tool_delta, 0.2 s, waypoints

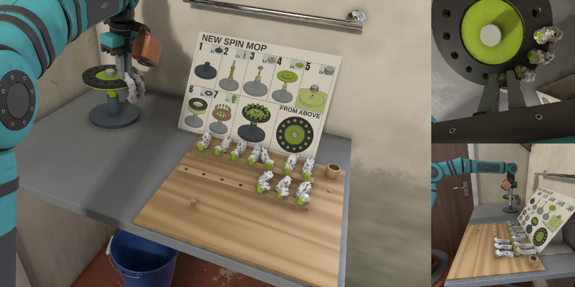R -237 381 894, -5 100 3, 58 0 82, 13. Camera 545, 4 56 83, 100 -7 0

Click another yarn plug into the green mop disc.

R499500502500501500488
